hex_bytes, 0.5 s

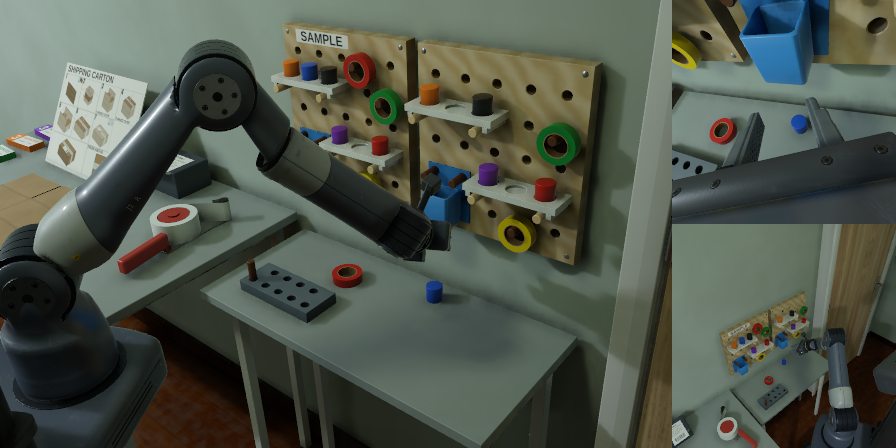R 111 616 1042, 24 55 80, 96 0 -29, 49. Camera 793, -4 48 87, 100 8 0

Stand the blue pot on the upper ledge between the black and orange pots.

4C7844BF389E7B977B8DB
